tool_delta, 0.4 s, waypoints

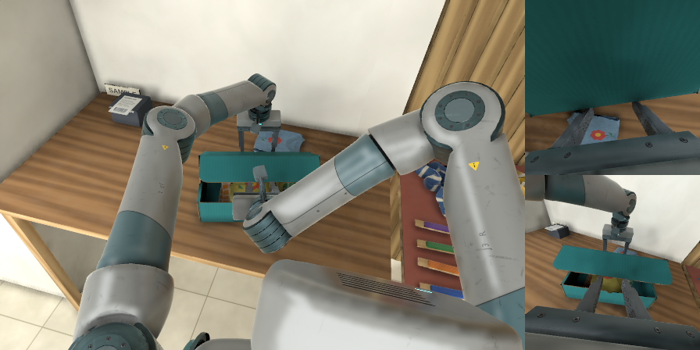R 18 629 592, -3 51 86, 100 0 4, 44. L 10 757 879, 0 99 17, -100 0 -3, 90. Base. Camera 840, 2 70 71, 100 -3 0

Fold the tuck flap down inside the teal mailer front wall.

R506499505500501499500 L500500500 B500500500
